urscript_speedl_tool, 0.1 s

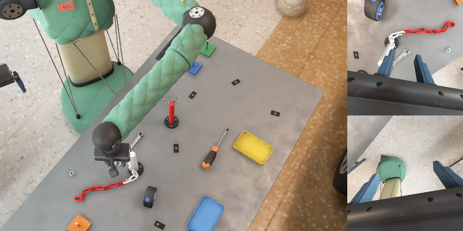R -549 1062 645, 0 100 0, -89 0 -45, 110. L -189 1208 466, 0 100 0, -100 0 4, 40. Base. Camera 1397, 0 88 47, 100 -1 0

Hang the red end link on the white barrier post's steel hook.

speedl(in_tool([0.000, 0.000, 0.000, 0.00, 0.00, 0.00]), a=5) # right
rq_move(0) # right
speedl(in_tool([0.034, 0.098, 0.051, 0.00, -0.02, -0.73]), a=5) # left
rq_move(163) # left
set_base([0.000, 0.000, 0.00])
